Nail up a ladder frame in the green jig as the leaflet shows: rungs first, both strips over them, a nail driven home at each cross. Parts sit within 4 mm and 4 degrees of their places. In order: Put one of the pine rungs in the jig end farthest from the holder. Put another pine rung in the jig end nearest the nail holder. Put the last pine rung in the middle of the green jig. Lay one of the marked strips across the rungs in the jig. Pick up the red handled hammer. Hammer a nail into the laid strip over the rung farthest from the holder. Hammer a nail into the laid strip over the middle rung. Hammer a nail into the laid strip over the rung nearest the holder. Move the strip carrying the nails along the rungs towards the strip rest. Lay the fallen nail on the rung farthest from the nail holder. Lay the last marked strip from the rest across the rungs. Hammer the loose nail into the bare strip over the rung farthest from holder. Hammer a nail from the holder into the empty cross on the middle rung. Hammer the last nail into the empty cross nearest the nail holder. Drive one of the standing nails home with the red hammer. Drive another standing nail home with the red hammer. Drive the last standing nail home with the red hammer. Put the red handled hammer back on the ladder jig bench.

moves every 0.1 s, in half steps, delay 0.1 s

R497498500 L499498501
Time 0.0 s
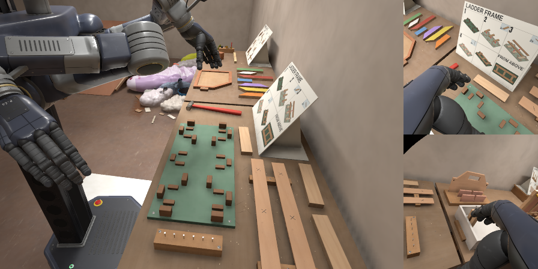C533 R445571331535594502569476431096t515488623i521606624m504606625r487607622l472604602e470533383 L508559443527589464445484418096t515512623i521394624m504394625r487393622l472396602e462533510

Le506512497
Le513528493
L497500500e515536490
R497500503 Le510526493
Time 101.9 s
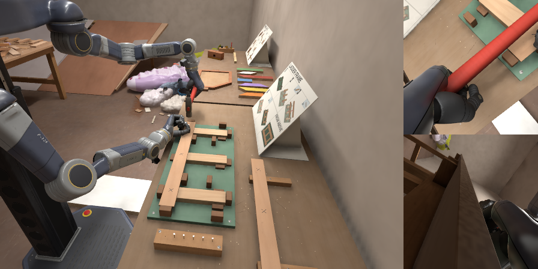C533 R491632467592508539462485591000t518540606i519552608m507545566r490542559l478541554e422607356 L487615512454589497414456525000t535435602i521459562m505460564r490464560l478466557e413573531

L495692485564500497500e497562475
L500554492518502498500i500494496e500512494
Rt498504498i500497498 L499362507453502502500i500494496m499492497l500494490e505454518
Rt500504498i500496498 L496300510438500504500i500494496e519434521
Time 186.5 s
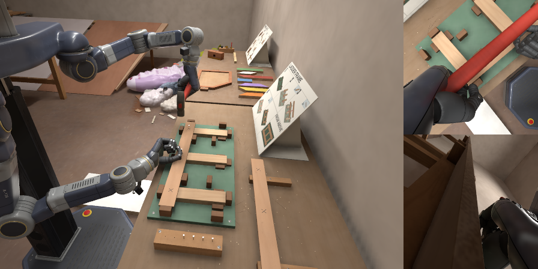C533 R487633422597503525476487596000t517540607i519550608m507544566r490542559l478541554e374645356 L478601471435576497426437526000t535435602i521458564m505460564r490464560l478466557e431560525

R497500497497500497500
R497500497499500499500
Ll499493490
hold
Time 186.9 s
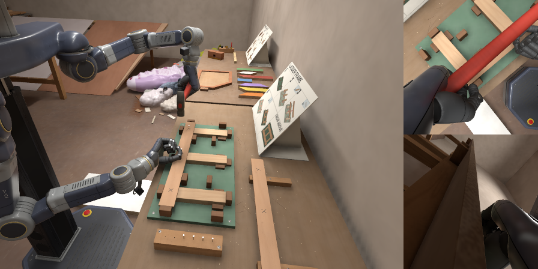C533 R487633422597502525475490596000t517540607i519550608m507544566r490542559l478541554e374645355 L478601471435576497426437526000t535435602i521458564m505460564r490464560l478466557e431560525

hold
L498616490538500495500i500498497e528518482
L501736484578498491500r500493494l500493490e570536447
L498628490539502493500
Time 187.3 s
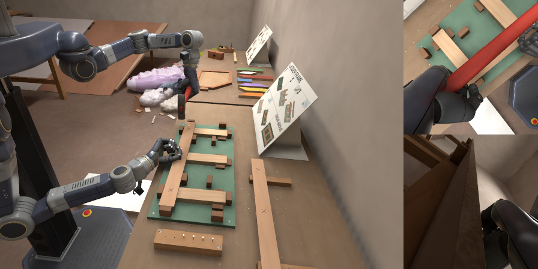C533 R486633423597502525475490596000t517540607i519550608m507544566r490542559l478541554e374645355 L479611471436576506425436517000t535435602i521458563m505460564r490464560l478466557e433561524

L499390504462502499500
Rt500505497m500500501 L495294520436500503500e436464547
L493364510455502501500l500493490
L496458502
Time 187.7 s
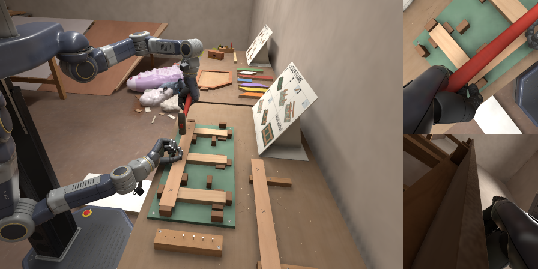C533 R487633422597502525476490596000t518540607i519550608m507544566r490542559l478541554e375645355 L479606471436577501425437522000t535435602i521457564m505460564r490463560l478466557e431560525

Li500499496r499493493
L500496494497500500500
hold
hold
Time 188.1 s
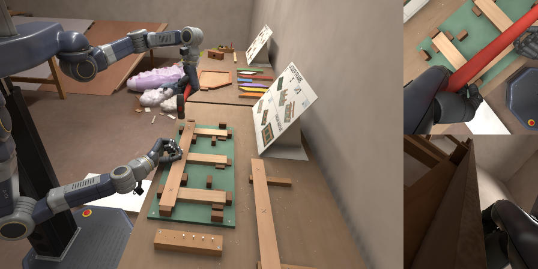C533 R487633422597502525475489596000t518540607i519551608m507544567r490542559l478541554e374645355 L479601471435576497426438526000t535435602i521458564m505460564r490463560l478466557e430559526

hold
hold
L504496493493500502500
L508494488492500503500i500499495r500493492l499493490
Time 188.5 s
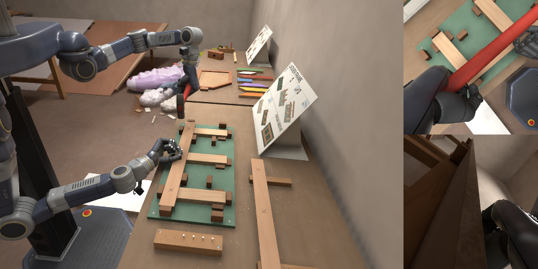C533 R487633422597502525475490596000t518540607i519551608m507544567r490542559l478541554e374645355 L478601471435576497426438526000t535435602i521458564m505460564r490463560l478466557e430559526

L508494488492500503500
L507494490492500503500
hold
hold
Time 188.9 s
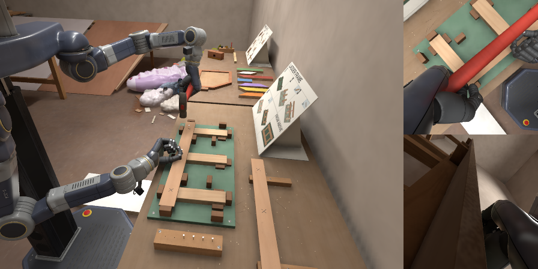C533 R487633422597502525475490596000t518540607i519551608m507544567r490542559l478541554e374645355 L480600469433574494428436528000t535435602i521458564m505460564r491463560l478466557e433560524

Lr499493493
hold
hold
R496498499496500499500 Li501499495
R496498499494500497500
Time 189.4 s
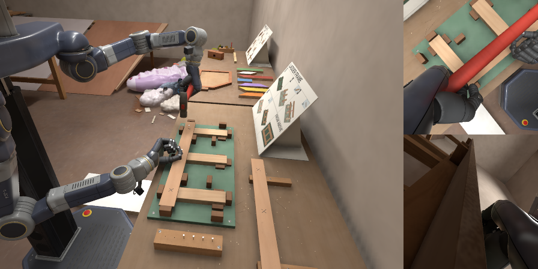C533 R487633422597502525475490596000t518540607i519551608m507544567r490542559l478541554e374645355 L480600469432573494428436528000t535435602i521458564m505460564r490463560l478466557e433560524

R496498499493500496500
R496498499491500497500 Li500499495
R497498500493500499500 Lr499493492l500493490
R497500500493500499500
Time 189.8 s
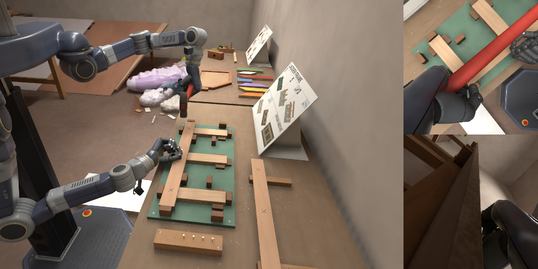C533 R486633423597502525476496597000t518540607i519551608m507544567r490542559l478541554e375645353 L480600469432574494428436528000t535435602i521458564m505460564r490463560l478466557e433560524

hold
L499496499
hold
Li499499495
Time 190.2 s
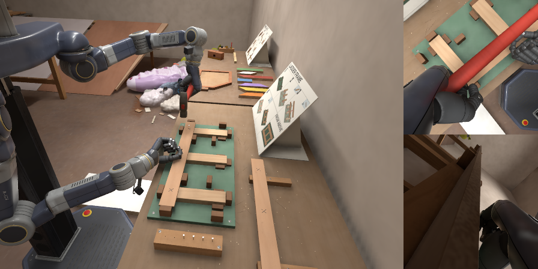C533 R487633423597502524476499597000t518540607i519551608m507544567r490542559l478541554e377645351 L480600469432574494428436528000t535435602i521458564m505460564r490464560l478466557e433560524

hold
Ri501495497
L496496499
R496498499498500496500 L489496500m499498498l499493491
R496498499497500494500 L482496502
R496500499497500494500 L486496500494500497500i500499495r499493493
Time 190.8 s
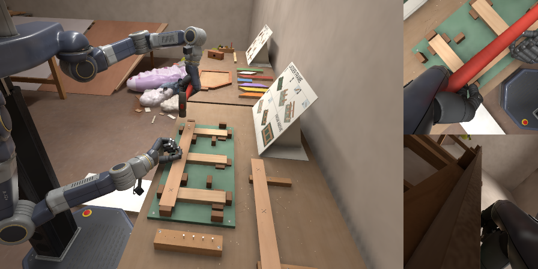C533 R486633423597501524476500597000t517540607i519551608m507544567r490542559l478541554e376645352 L479600469432574494428436528000t535435602i520458564m505460564r490464560l478466557e433560524

R496500499497500494500 Lm500498497
R497498497498500496500e501500493
R497498497498500496500e507498484
Li501499495
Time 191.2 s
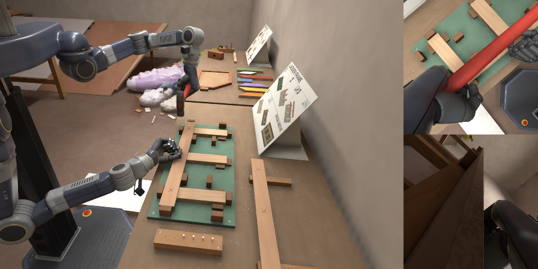C533 R486633423597498525476503597000t517540607i519551608m507544567r490542559l478541554e376645352 L478600470433574494428437528000t535435602i520458564m505460564r490463560l478466557e431561525

R497500497 Lm501498497l500493491
hold
hold
L500622489540500496500i500499496e532516478
L501740482579500495500e574538443
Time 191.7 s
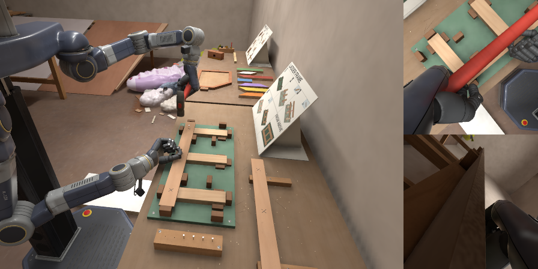C533 R486633423597497524476504597000t517540607i519551608m507544567r490542559l478541554e376645351 L478600470433574494428437528000t535435602i521458564m506460564r490463560l478466557e431561525

L497616489538502498500r500493493e533516474
L499374504458502501500i500498497r500493493l500493490e458474532
L495296520434500503500t499499500e440468545
L493372510456502500500m499499497
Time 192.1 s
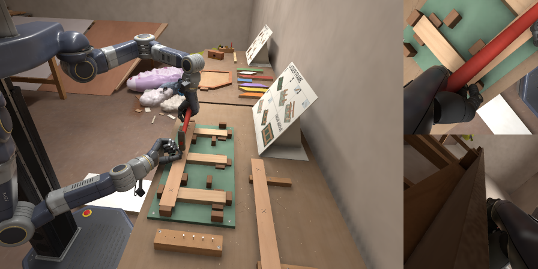C533 R487633423597497525475503597000t518540607i519551608m507544567r490542559l478541554e376645351 L479616469433573507428432516000t535435602i521458564m506459564r490463560l478466557e435562522

hold
L501496496i500498497
L500496494497500500500l499493490
hold
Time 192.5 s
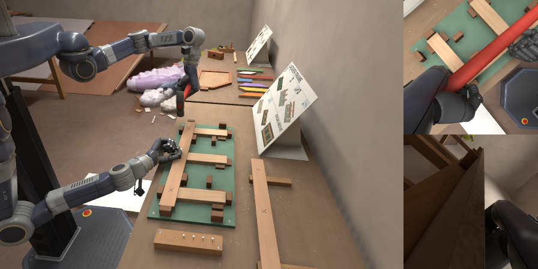C533 R486633423597497525475503597000t518540607i519551608m507544567r490542559l478541554e376645351 L478601470432573495429436528000t535435602i521458563m505459564r491463560l478466557e432560525

hold
Li499498497
hold
L501498499i500497497
L511496497
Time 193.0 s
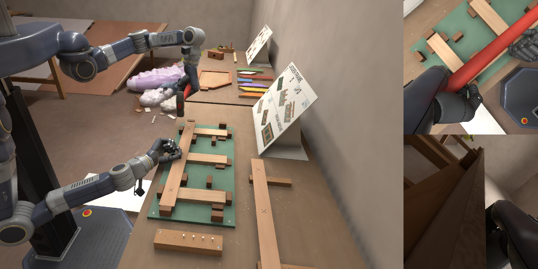C533 R486633423597497525476504597000t518540607i519551608m507544567r490542559l478541554e376645351 L478600469432573495429436528000t534435602i520458563m505459564r491463560l478466557e432560525

L518496495m500499497r499493492
L513496498
Li500498497
hold
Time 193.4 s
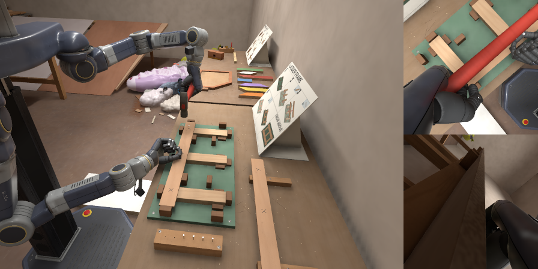C533 R486633423597497525476504597000t518540607i519551608m507544567r490542559l478541554e376645351 L481600469432573495429436528000t534435602i520458564m505459564r490463560l478466557e434560523

L497496497
hold
hold
L487498496
L476498496496498499500
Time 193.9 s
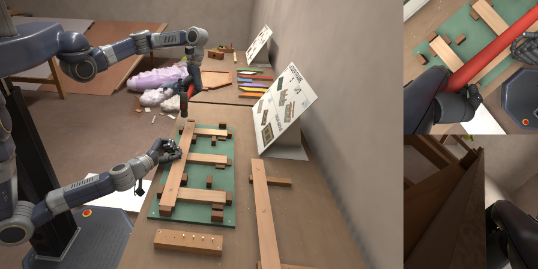C533 R486633423597497525476504597000t518540607i519551608m507544567r490542559l478541554e376645351 L481600469432573495429436528000t534435602i520458564m505459564r490463560l478466557e434560523

R496500499 L482496496
hold
L499496499497500500500i501498497
hold
